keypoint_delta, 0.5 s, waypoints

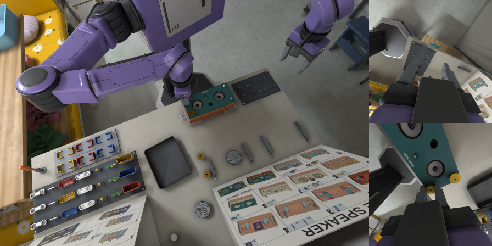R -62 605 335, 0 100 0, 3 0 -100, 23. L 314 543 416, 0 100 0, 58 0 -81, 63. Base. Camera 685, -10 93 36, 99 11 0

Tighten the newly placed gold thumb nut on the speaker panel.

R500500500521500460479500539 L500500500 B500500500
